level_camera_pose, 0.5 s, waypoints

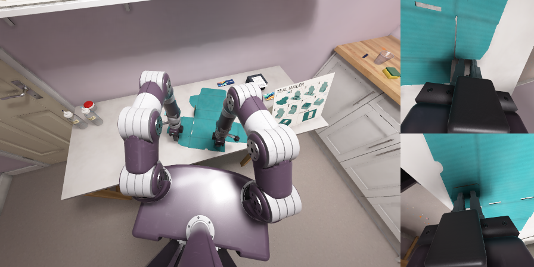R 117 821 361, 0 100 1, 14 -1 99, 16. L -152 824 401, -5 98 -20, -14 -21 -97, 16. Base. Camera 844, 0 88 47, 100 0 0
R529705340500600501514499599016 L462706350495598480486479403016 B500500500

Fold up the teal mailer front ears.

R529707340500600501514499599016 L469696349498599487483487402016
